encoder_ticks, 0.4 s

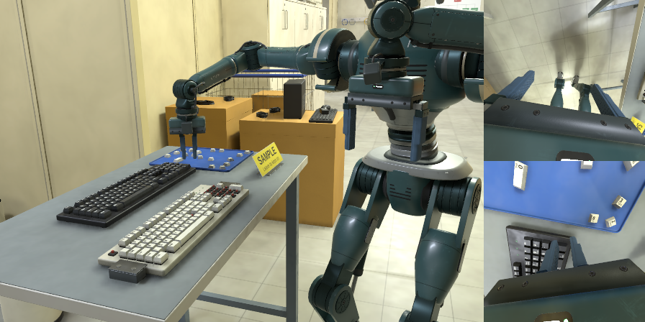R joints 61 96 -78 96 -89 73 133, 329 -560 58, 0 0 -100, -73 68 0, 23. L joints 101 38 -88 92 -81 98 -125, 489 170 228, 0 0 -100, 0 -100 0, 110. Torso joints 388. Base. Camera 1171 508 419, -68 -68 -28, -70 72 -3
2741,3138,1165,3136,1038,2882,3557,23,3195,2476,1043,3094,1125,3162,627,110,388,0,0,2048

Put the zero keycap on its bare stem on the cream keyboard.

2721,3153,1129,2933,1117,2846,3639,23,3198,2475,1045,3092,1128,3166,627,110,384,0,0,2048
